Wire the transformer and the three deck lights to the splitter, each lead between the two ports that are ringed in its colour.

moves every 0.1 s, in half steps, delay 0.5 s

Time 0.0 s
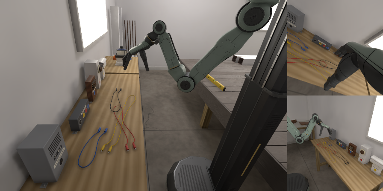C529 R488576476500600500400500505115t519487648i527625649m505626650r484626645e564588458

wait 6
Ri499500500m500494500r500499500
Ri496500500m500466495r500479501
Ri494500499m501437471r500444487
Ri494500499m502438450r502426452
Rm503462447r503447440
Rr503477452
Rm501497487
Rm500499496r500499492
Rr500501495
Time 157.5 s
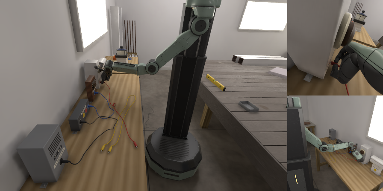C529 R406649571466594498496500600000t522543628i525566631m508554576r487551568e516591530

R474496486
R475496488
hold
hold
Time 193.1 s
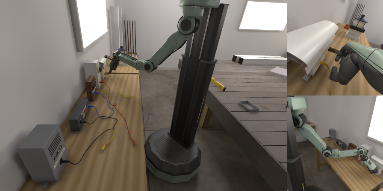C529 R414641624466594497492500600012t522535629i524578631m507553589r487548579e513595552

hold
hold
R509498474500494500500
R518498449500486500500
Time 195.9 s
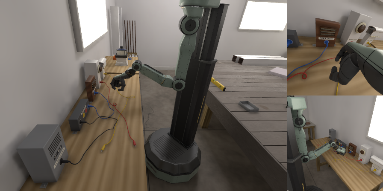C529 R450641516483594471412499547012t522535629i524578631m507553589r487548579e570618520

R534502397499472498500
R533502395499472498500
R533500395497472499500
R534500397497472499500
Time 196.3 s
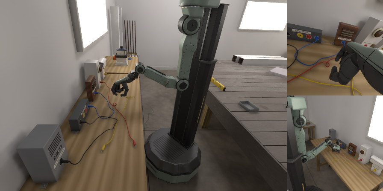C529 R458640493490594468404499527012t522535629i524578631m507553589r487548579e574618521

R534500397497472499500
R533500395497472499500
R533502395500472500500
R533502395500470500500
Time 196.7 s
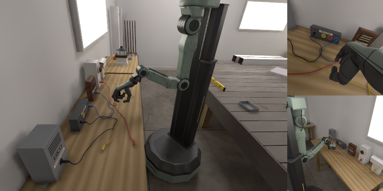C529 R465641470498594467400500506012t522535629i524578631m507553589r487548579e572618521

R533504395497470499500
R534506397497472499500
R533510400499474498500
R530514405499476498500
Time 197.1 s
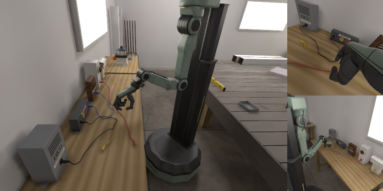C529 R473641448504594467401499486012t522535629i524578631m507553589r487548579e567618519

R524514421497480499500
R518512442497484499500
R510506469
hold
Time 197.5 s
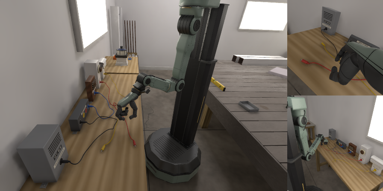C529 R481642426511594469406500465012t522535629i524578631m507553589r487548579e560617512

hold
hold
R500500500500498500500
hold
